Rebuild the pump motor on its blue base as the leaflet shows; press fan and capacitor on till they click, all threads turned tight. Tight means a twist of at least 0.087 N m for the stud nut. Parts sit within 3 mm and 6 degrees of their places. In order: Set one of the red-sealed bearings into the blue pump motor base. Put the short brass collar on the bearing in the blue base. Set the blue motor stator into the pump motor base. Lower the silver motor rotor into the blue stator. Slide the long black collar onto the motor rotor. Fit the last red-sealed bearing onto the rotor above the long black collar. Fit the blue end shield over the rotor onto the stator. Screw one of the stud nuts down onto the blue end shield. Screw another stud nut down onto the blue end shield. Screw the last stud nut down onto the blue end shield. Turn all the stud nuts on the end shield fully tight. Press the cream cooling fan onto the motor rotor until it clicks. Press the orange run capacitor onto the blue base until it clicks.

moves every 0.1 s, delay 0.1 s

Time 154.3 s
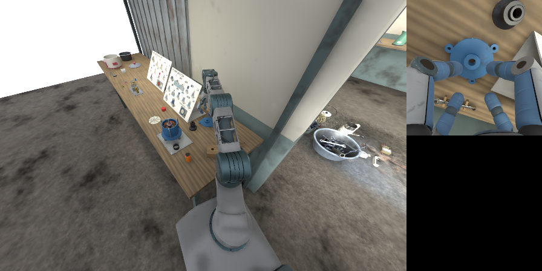C548 R507654449499600505466495594056t500462658i538500658m500538658r462500658e518587374

R501535500498500500500
R500529499
R500523499
R500518500
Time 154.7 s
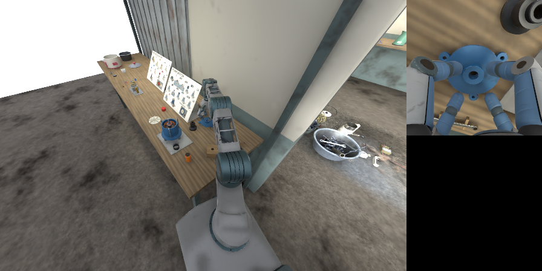C548 R507668449500600503465497594056t500462658i538500658m500538658r462500658e518592376

R501516500e504509503
R501510500e504506501
hold
R499501500
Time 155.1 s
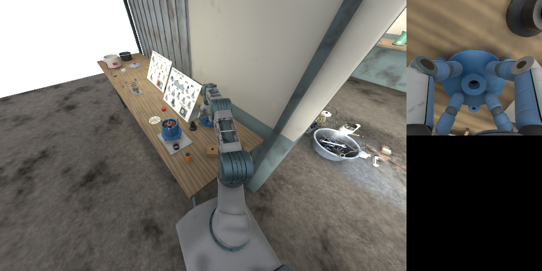C548 R507674449500600503466497594056t500463658i538500658m500538658r462500658e519595377

Rt500499500
hold
hold
Rt500505500i494500500m500494500r506500500
hold
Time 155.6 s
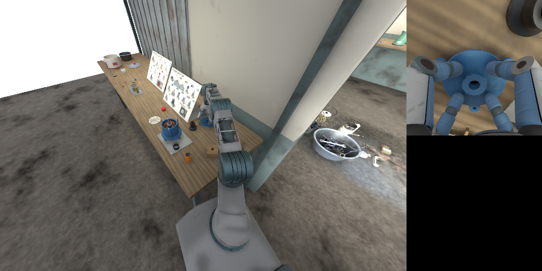C548 R507674449500600503466497594055t500463657i538500658m500538658r462500658e519595377

Ri494500499m500494499r506500499
Rt500505500i494500499m500494499r506500499
Rt500505500i494500500m500494500r506500500
Rt500505500m500499500
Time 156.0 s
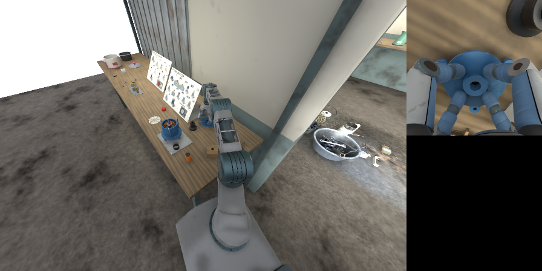C548 R507674449500600503466497594044t500469657i531500657m500532657r469500657e519595377

Rt500505500i496500500m500501500r500500501
Rt500505500i495500500r499500499
Rt500505500i495500500
Rt500505500i500500499
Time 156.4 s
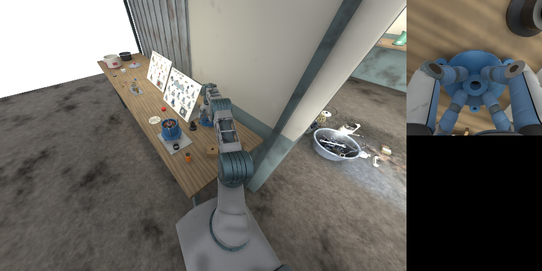C548 R507674449500600503465497594038t500475657i526500658m500532658r471500658e519595377

Rt500506497i489500495m500488496r512500496
Rt500519489i468500481m500467483r533500483
Rt500529480i454500466m500451467r547500468
Rt500525485i460500472m500458473r541500474
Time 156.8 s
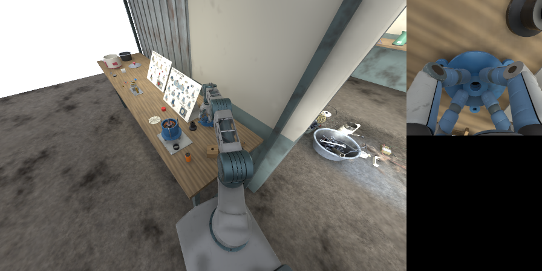C548 R507674449499600503466497594024t500482654i520500655m500525655r477500655e519595377

Rt500518489i468500478m500468479r533500479
Rt500519488i466500476m500466478r534500477
Rt500520487i466500475m500465476r535500476
Rt500521487i465500474m500464476r536500475
Rt500521486i464500473m500463475r537500474
Rt500522486i463500472m500462474r538500473
R501503500t500523485i462500471m500462473r538500472
R501502500i462500470m500461471r539500471
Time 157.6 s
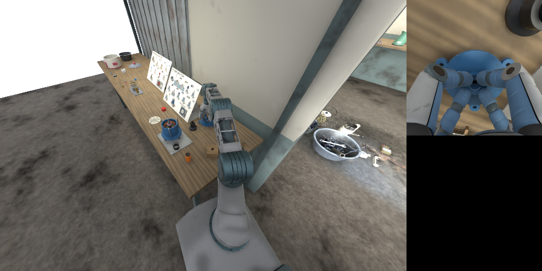C548 R507673449499600503465497594020t500484654i518500654m500523655r479500655e519595377

R500501500t500524484i461500469m500460471r540500470
R500500500t500524483i460500468m500459469r541500469
R500499500
R500497501t500526482i459500466m500458467r542500467
R500489500t500522486i464500473m500463474r537500474
R500481500t500520488i466500476m500465477r535500477
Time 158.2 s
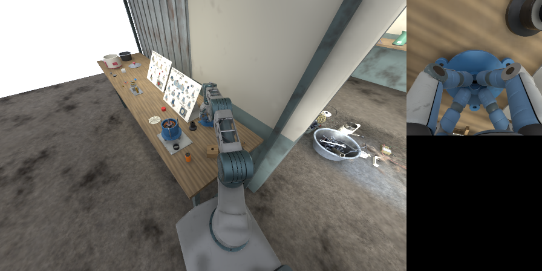C548 R507673449499600503466497594020t500484654i518500654m500523655r479500655e519595377

R500476500t500523485i462500471m500461472r539500472
R500476500t500526482i459500465m500458467r542500466
R500477500t500527480i457500462m500456464r544500463
R500480500
